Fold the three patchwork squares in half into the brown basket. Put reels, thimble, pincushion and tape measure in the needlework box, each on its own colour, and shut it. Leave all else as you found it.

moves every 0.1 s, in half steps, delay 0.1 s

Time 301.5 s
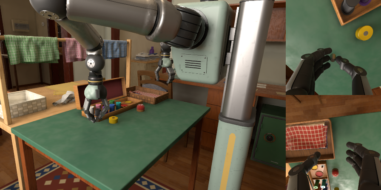C516 R535558560500600500580500441069t500456645i523543646m500543647r477543646e600469587 L453579446500600500593500538014t500515644i523487646m500483647r477486646e441475384

L543492574e490482594
L542494573
L542496573
L544498576
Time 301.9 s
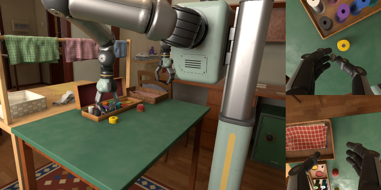C516 R535558561500600500580500441069t500456645i523543646m500543647r477543646e600469587 L460576461500600500593500538014t500515644i523487646m500483647r477486646e440473399

L547498577
L546498580
L546498580
L545500578e526494589
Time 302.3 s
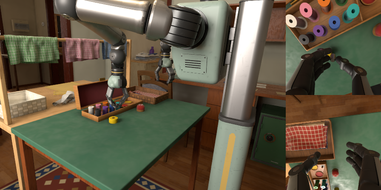C516 R535558561500600500580500441069t500456645i523543646m500543647r477543646e600469587 L470576478500600500593500538014t500515644i523487646m500483647r477486646e441473419

L542500577e527498583
L540498576e532500579
L540500574
L536502574
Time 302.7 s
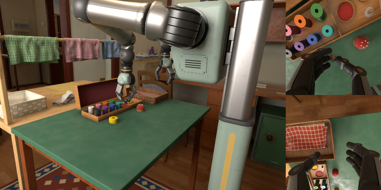C516 R535558561500600500580500441069t500456645i523543646m500543647r477543646e600469587 L480575498500600500593500538014t500515644i523487646m500483647r477486646e449473442

L531504577
L528506581
L523508584502500499500
L519510584
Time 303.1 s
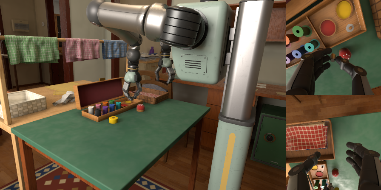C516 R535558561500600500580500441069t500456645i523543646m500543647r477543646e600469587 L486576513500600500593500538014t500515644i523487646m500483647r477486646e456475453

L512514572
L509516559
L507516540
L506518527
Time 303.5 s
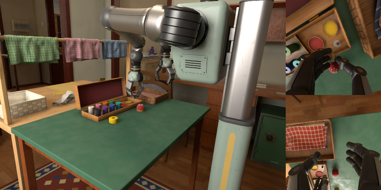C516 R535558561500600500580500441069t500456645i523543646m500543647r477543646e600469587 L489579530500600500593500538014t500515644i523487646m500483647r477486646e466478465

L503520517
L503522512
L501520506
L501514502
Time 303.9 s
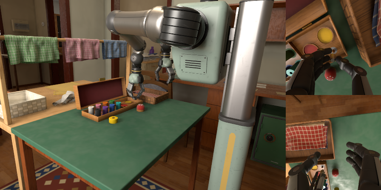C516 R535558561500600500580500441069t500456645i523543646m500543647r477543646e599469587 L490583535500600500593500538014t500515644i523487646m500483647r477486646e470481470

hold
L501504497
hold
hold
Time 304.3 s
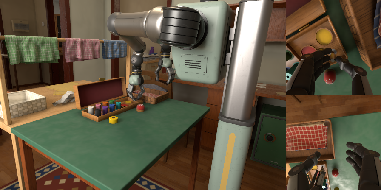C516 R535558561500600500580500441069t500456645i523543646m500543647r477543646e600469587 L490584536500600500593500538014t500515644i523487646m500483647r477486646e471482470

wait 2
L500500496
hold
L500500496
hold
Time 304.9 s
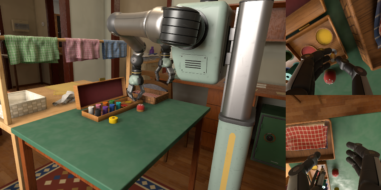C516 R535558561500600500580500441069t500456645i523543646m500543647r477543646e600469587 L490585535500600500593500538014t500515644i523487646m500483647r477486646e471483470

L501500497
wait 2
L501502497
L500506496
L500508496
L501508497
